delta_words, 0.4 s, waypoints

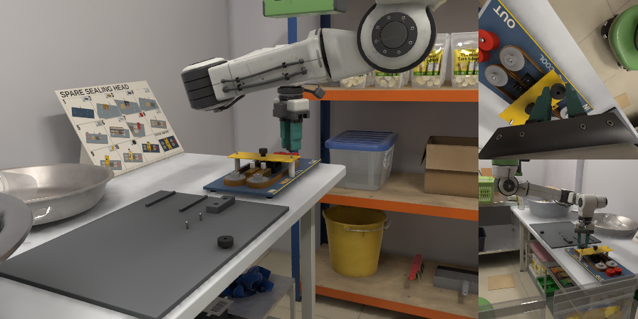R 130 243 1191, 0 100 0, 55 0 -84, 29. Base. Camera 348, -1 23 97, 100 4 0

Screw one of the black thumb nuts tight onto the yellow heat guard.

R left 1 down 2 near 1 tipaway 0 close 9 B500500500
